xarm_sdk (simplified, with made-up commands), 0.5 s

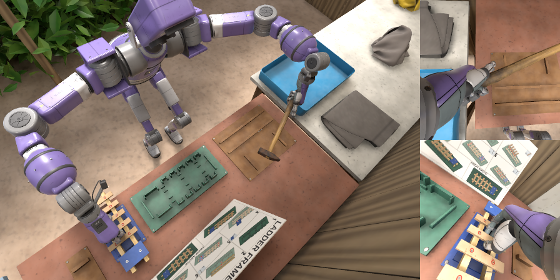R 567 -458 849, 0 0 -100, 100 4 0, 13, tips 14 31 124, 23 59 125, 6 59 125, -10 43 56. L 535 363 907, -44 -56 -70, -72 -25 65, 0, tips 64 -97 79, 22 -38 63, 5 -41 52, -12 -41 47. Base. Camera 781 -295 1770, -30 31 -90, 60 79 8
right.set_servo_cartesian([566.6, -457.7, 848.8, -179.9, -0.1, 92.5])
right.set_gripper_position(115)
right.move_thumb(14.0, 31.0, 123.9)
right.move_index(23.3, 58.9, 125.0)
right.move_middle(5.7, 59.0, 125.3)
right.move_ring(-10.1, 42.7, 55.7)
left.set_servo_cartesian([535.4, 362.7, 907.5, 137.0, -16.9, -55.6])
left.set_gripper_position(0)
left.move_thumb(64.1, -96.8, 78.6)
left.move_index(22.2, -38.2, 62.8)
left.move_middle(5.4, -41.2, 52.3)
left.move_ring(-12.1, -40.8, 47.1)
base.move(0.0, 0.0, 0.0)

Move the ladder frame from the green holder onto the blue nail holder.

right.set_gripper_position(153)
right.move_thumb(14.0, 29.2, 124.2)
right.move_index(23.4, 60.9, 125.0)
right.move_middle(5.9, 61.6, 125.5)
right.move_ring(-10.0, 41.9, 56.2)
left.set_servo_cartesian([535.2, 362.6, 908.4, 137.0, -18.0, -55.6])
left.move_thumb(64.3, -95.2, 79.7)
left.move_index(22.4, -39.3, 58.5)
left.move_middle(5.1, -44.7, 52.2)
left.move_ring(-12.2, -42.1, 46.3)
